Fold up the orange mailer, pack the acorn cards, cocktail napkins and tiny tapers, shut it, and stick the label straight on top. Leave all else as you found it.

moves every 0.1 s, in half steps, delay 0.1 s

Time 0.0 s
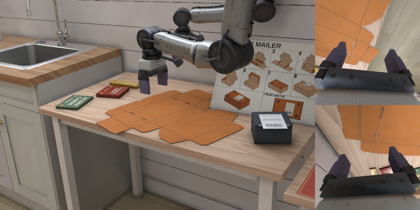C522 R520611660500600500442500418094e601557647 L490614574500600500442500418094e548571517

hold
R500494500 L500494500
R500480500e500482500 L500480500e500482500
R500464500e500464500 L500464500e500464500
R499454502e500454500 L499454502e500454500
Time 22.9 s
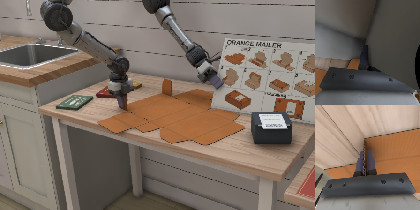C522 R453651632501600500578499562002e406547598 L557634629549555433455450426003e493551701

hold
R481500501
R472500500
R462500502
R456502502
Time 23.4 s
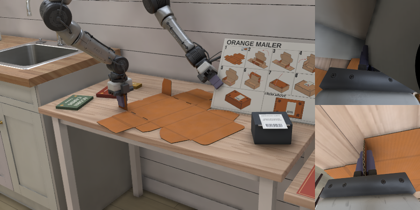C522 R452651633504600500578497562002e405546598 L556634629549556433455450426003e493551702

R449502502
R446502499
R448502499
R450504498
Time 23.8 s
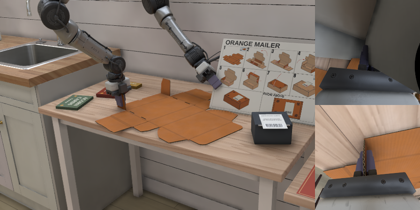C522 R451651633507600501578494562002e403545599 L555634629548556432455450426003e492552703

hold
hold
R452504508498500516500 L516508509500498500500
R450504520498504516500 L514508509500496500500
R451502528499506515500 L515508511502494499500
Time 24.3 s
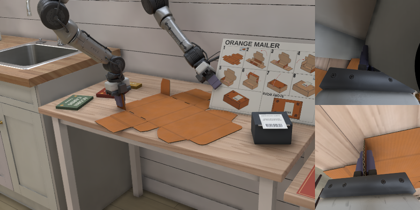C522 R451651633507600500579494561002e402545599 L555634629549555432455450426003e491552703

R451502528499506515500 L518508512502490499500
R453502527499506515500 L520506512500486500500
R454502531501508514500 L521506511500484500500
R455502533501508514500 L522506513500482500500
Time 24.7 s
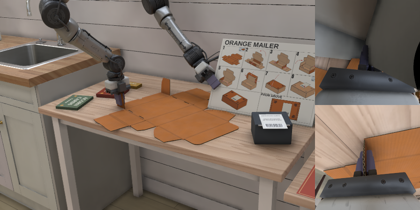C522 R450651639506600499582495558002e402545606 L553634630547556432453450427003e491552705

R457502532501508514500 L524506512500480500500
R456502526
hold
R456502508503502514500
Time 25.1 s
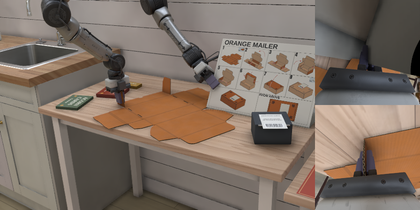C522 R449651643506600499584495555002e402545609 L553634630548555432454450427004e490553705

hold
hold
R452502497501500514500
R447502491501496514500e490496480 L526504507
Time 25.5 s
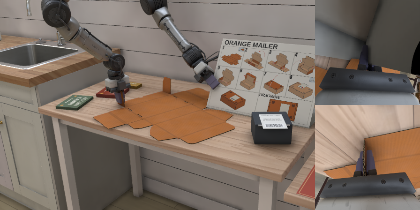C522 R449651643507600500584495555002e402544609 L553634630548555432454450427004e489553705

R444504483499494515500e490496474
R442504482499494515500 L528502506
R440504483500494517500
R439504481498494518500 L531500509
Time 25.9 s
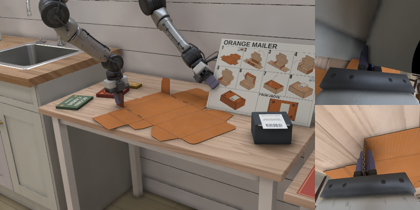C522 R448651640508600500582493557002e401544605 L552634630550554432455450426004e488553705

R437504481498494518500
R436504484498494518500 L534500510
R437504488
R440506493
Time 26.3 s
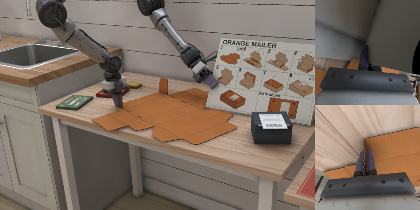C522 R447650636509600501580492560003e400544601 L552634630551553432456449426003e486554705

hold
hold
R435506499
R434506500
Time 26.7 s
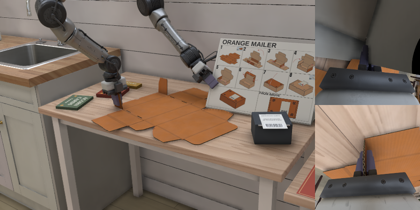C522 R447650635510600501579492560003e400544601 L552634630551553432456448426003e486554705

R432506501498498522500
hold
hold
hold
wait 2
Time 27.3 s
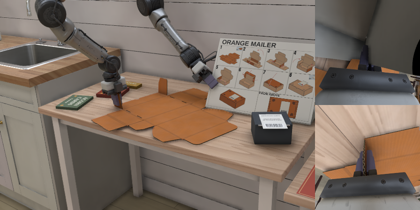C522 R447650635510599501579492560003e400543601 L552634630551553433456448426003e486554705

hold
hold
hold
hold
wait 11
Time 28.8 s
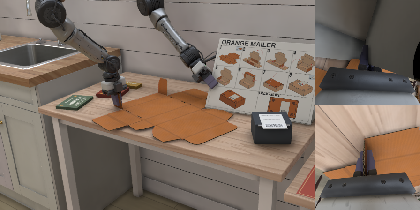C522 R447650635510599501579492560003e400543601 L551634630551554433457449426003e486554706

hold
hold
hold
hold
R435506497
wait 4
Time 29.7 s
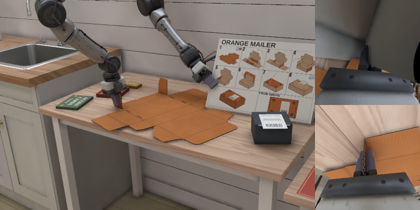C522 R447650635510600501579492561003e400543601 L551634630551554433457449426003e486554706

hold
hold
hold
hold
hold
L540502508504492500500
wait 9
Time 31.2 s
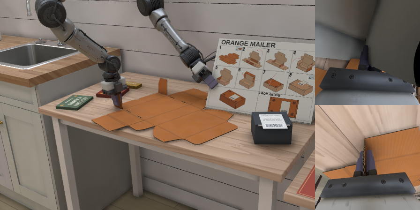C522 R447650635510599501579492561003e400543601 L551634630551554434457449425003e486554705

hold
hold
hold
hold
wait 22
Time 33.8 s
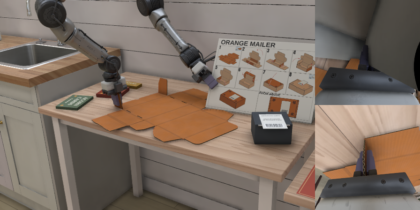C522 R447650635510599501579491561003e400543601 L551634630552555434458449425003e486554705

hold
hold
hold
hold
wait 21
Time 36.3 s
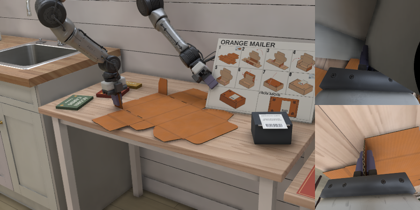C522 R447650635510599501579491561003e400543601 L551634630552555434458449425003e486554705

hold
hold
hold
hold
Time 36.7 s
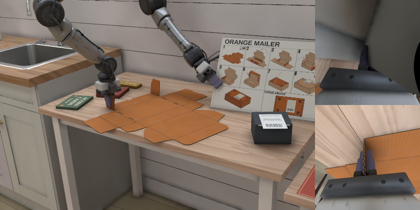C522 R439651635500600500579500561002e399543601 L556634631553555436460450423003e489553703

hold
hold
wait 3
R488500485500494500500 L499500498500502500500
R474500467500488500500 L499500496500504500500
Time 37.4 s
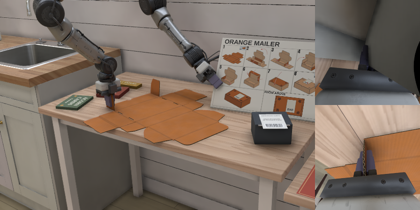C522 R439651635500600500579500561002e399543601 L556634631553555436460450423003e489553703

R465500454500484500500 L499502492500506500500
R463500450500482500500 L499502492500506500500
R465500449500482500500 L500500494500506500500
R465500449500482500500 L498502494500506500500
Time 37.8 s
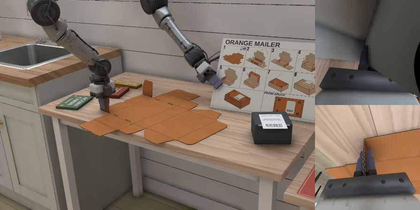C522 R433651627500600500572500569002e396540593 L556634630551555434457450425003e491552702

R467500455500484500500e495488455 L497502493500506500500
R476500464500488500500e498490462 L498502494500506500500
R488500479500492500500
L498502501
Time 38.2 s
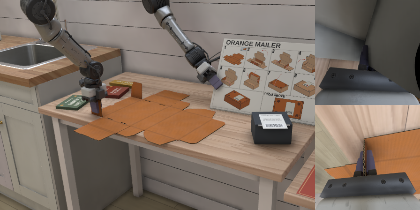C522 R426651618500600500564500577002e395538583 L556634629548555432454450427003e493551701

hold
hold
R500500500500500500518 L498502501502500499521
hold
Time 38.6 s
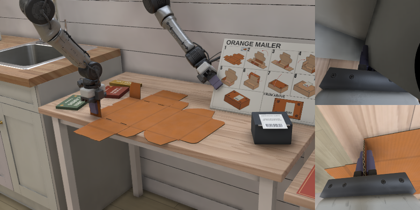C522 R426651617500600500563500578002e395538582 L556634629548556432454450427003e493551701

hold
hold
hold
hold
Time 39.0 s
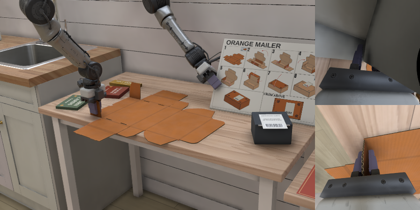C522 R426651617500600500563500578015e395538582 L556635629548556432454450426024e493551701

hold
hold
R500496500 L496500501
R500478500 L477500513
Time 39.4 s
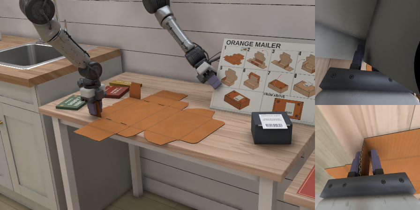C522 R426651617500600500563500578020e395538582 L556635629548556432454450426024e493551701

R498456501 L455500528
R496436501 L437492542
R498426501 L432480541
R502436499 L443472535
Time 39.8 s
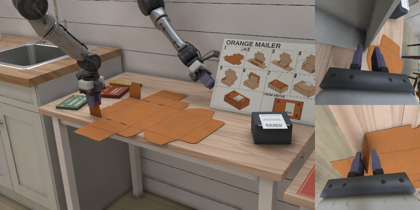C522 R426639617500600500563500578020e388531578 L544633636548556433454451426024e484555718

R501452497500498500480e483476479 L458470525498500501476
R508472488498490501500e502490471 L478478519500492506500
R517488476498480501500 L488490518502482512500
R524496469498470501500 L491498516505476518500e478504511
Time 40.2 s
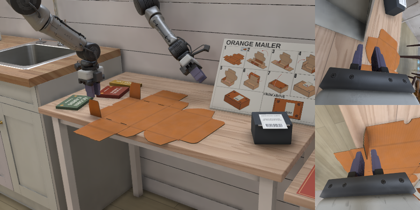C522 R427632615500600500557501582011e388528572 L538628641550559436461449423015e479556728

R527496466501466502500 L488500520507474519500e475506508
R529496463501464502500 L489500521508472521500e477504507
R529496463501464502500 L487500522506470521500e475504503
R527496464499464503500 L487500522506470521500
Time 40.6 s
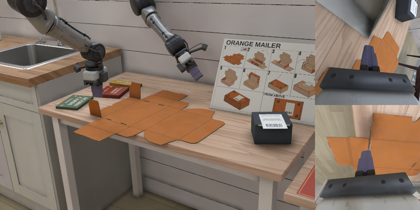C522 R432631608499600500537501593000e393529564 L536628645552568448482449416000e475557730

R527496464499464503500 L487500522508470521500
R529496463499464503500 L487498522508470521500
R530496462501464502500 L486498520506472521500
R529496463501464502500 L487500522506472521500
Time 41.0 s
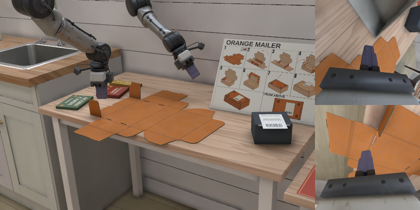C522 R438630601497600498512502599000e402530553 L533628649550578462508452412000e470557729

R529496463499464503500 L487500522508470521500
R527496464499464503500 L485498521508470521500
R527496464501464502500 L485498521508470521500
R529496463501464502500 L485498523505472519500
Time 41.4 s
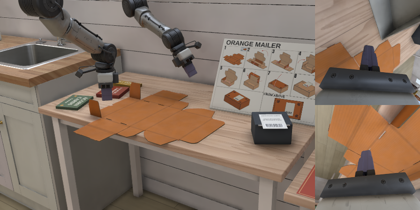C522 R445629592496600497482502598000e413528542 L530628655543588478536461415000e466558727

R529496463499464503500 L485498521505472519500
R529496465499464503500 L483498524508470521500
R527496466501464502500 L485498521508470521500
R528494461501464502500 L484498519506472521500
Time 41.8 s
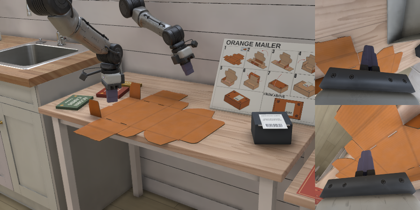C522 R451628585496600496457502590000e422526535 L526627659533594491558472424000e462559725

R528494461499464503500 L485498521506472521500
R529496463498464501500 L485498521508470521500
R529496465499466503500 L482498520508470521500
R527496464499464503500 L482498520508472521500
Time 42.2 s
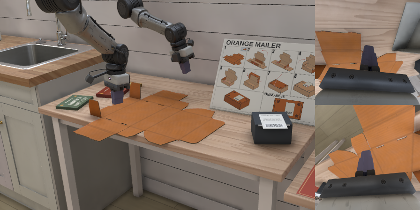C522 R456627578496600494437502578000e427524531 L523627663521598500574484435000e461559722

R529496463501464502500 L485496521506472521500
R529496463501464502500 L487496516505476519500
R529496463499466503500 L488498513506480515500
R524496469499470503500
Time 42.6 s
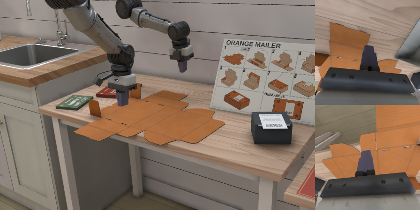C522 R462626569496600493418501557000e436520525 L520626667505600507587499452000e460559718

R517498478500476500500 L497500503
R510498487500486500500 L498500501500500500500
hold
R500500500
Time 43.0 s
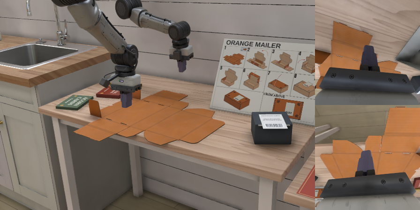C522 R465626566496600492412500547000e439518524 L519626668504600508588500453000e460559718

hold
hold
hold
B501499495
B504497481
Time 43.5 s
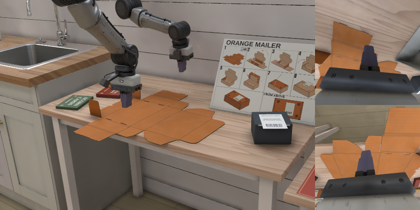C522 R465626566496600492412500547000e439518524 L519626668504600508588500453000e460559718

B509494463
B513492449
B514492446
B511494454
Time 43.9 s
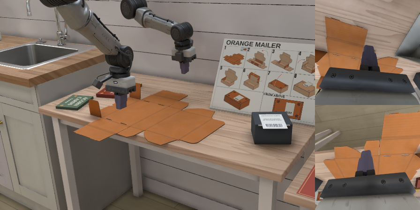C522 R458626561495600493418500557000e425518522 L524626656505600507582500443000e472559713

B507497472
hold
hold
L500500500
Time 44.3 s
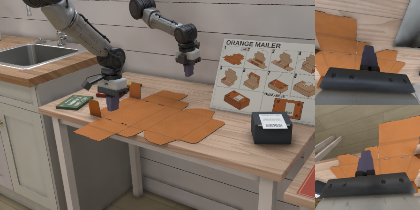C522 R454626559495600493422500562000e420518523 L526626649506600507578500437000e477559710

hold
hold
L500500500
R500508500e500508500 L500508500e500508500
R500524500e500524500 L500524500e500524500
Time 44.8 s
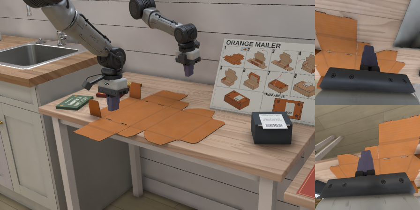C522 R454626559495600493422500562000e420519523 L526626650506600507578500438000e476560710

R500542500e501540502 L500542500e500538500
R500552500e500548504 L500552500e502544499
R500552500e500548504 L500552500e502544499
R500546500e499546503 L500546500e500544500
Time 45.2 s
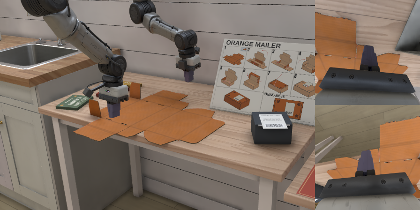C522 R454634559495600493422500562000e420526523 L526634650506600507578500438000e477566710

R500538500e499540498 L500538500e498544501
R500526500e500530493 L500526500e497542502
hold
L500502500
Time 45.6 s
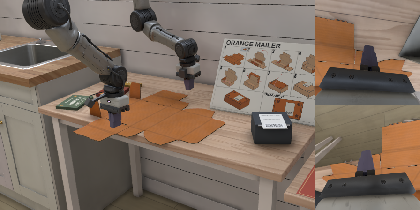C522 R454642560495600493422500562000e420534523 L526642650506600507578500438000e476575710

hold
hold
hold
R497516499 L501514497
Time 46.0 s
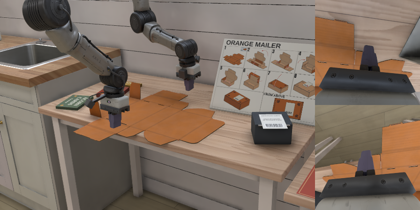C522 R454642559495600493422500562000e420534523 L526642650506600507578500438000e476575710

R494528499500502500500 L500526496500502500500
R496522500 L501522497
hold
hold
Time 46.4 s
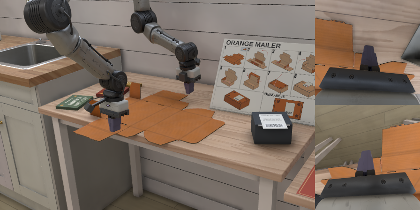C522 R453646559495600493422500563000e420537524 L526646649506600507578500437000e477575709

hold
R501516502 L496516498
R505530504 L493530497
R506534506 L493534497
